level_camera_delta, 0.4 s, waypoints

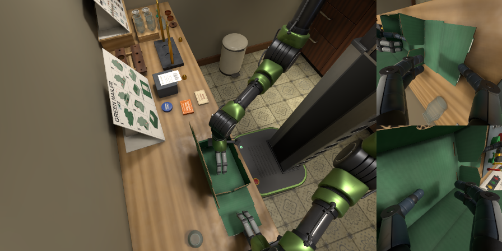R 102 797 230, 4 77 -64, 6 -64 -77, 60, tips 0 -39 145, 12 38 146, -12 37 146. L 175 784 9, -22 72 66, 23 69 -68, 67, tips 0 46 145, 12 -38 147, -12 -38 147. Base. Camera 1619, -3 88 47, 100 4 0

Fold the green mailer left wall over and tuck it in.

R502512504499500500527t500473498i500500500m500500500 L494468524503500501484t500487499i500500500m500500500 B500500500
